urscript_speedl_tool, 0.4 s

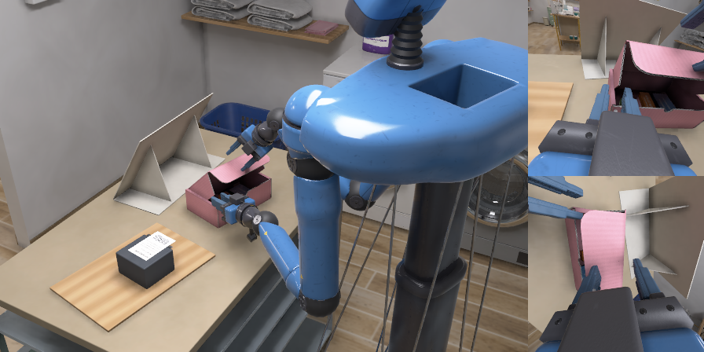R -87 961 1674, -57 76 32, -66 -65 37, 57. L -144 1054 1583, -63 14 76, 77 2 63, 25. Base. Camera 1169, 0 52 85, 100 1 0

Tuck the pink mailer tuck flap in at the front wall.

speedl(in_tool([0.000, 0.000, 0.000, 0.00, 0.00, 0.00]), a=5) # right
rq_move(100) # right
speedl(in_tool([-0.005, -0.032, -0.054, -0.31, -0.22, 0.27]), a=5) # left
rq_move(177) # left
set_base([0.000, 0.000, 0.000])
